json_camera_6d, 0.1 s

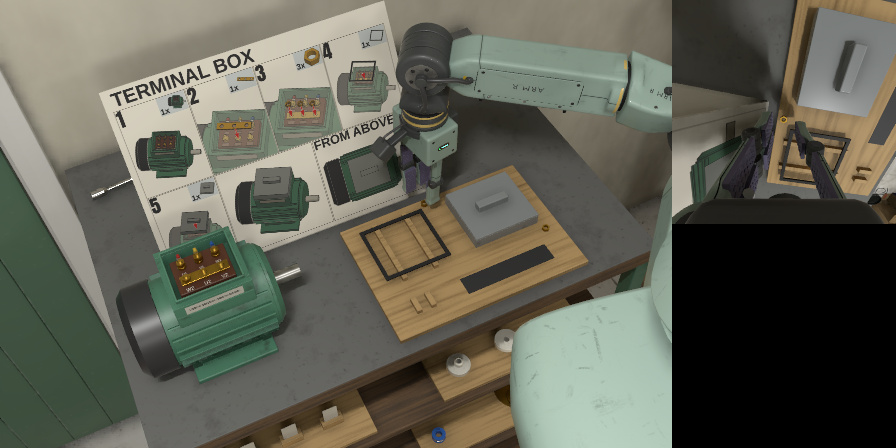R 132 -58 1231, 8 61 79, 55 63 -55, 28. Base. Camera 1855, -8 -62 -78
{"arm": {"position": [0.132, -0.058, 1.231], "rotation": [0.834, -0.472, 0.284, 0.545, 0.633, -0.549], "gripper": 0.028}, "base": [0.000, 0.000, 0.000]}

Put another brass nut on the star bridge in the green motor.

{"arm": {"position": [0.133, -0.051, 1.239], "rotation": [0.834, -0.473, 0.284, 0.546, 0.633, -0.549], "gripper": 0.015}, "base": [0.000, 0.000, 0.001]}
